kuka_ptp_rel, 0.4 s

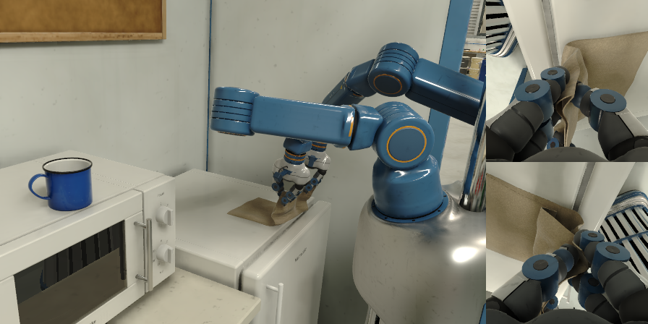R joints -67 85 -55 86 -112 -51 -66, 457 163 951, 5 16 -99, -51 -84 -16, 0, tips 0 1 113, 16 16 122, -22 7 119. L joints 73 65 70 133 73 -73 104, 377 260 950, 18 5 -98, 73 67 17, 0, tips 0 9 115, 18 -6 119, -16 -10 120. Torso joints 286. Camera -715 722 1426, 91 -27 -31, -27 -96 5

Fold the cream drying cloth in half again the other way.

R: PTP_REL {A1 -0.22, A2 -0.67, A3 0.67, A4 2.02, A5 0.68, A6 1.06, A7 -2.24}
R: GRIP(0.5)
L: PTP_REL {A1 -0.30, A2 0.23, A3 -0.57, A4 1.28, A5 -0.91, A6 -0.26, A7 1.69}
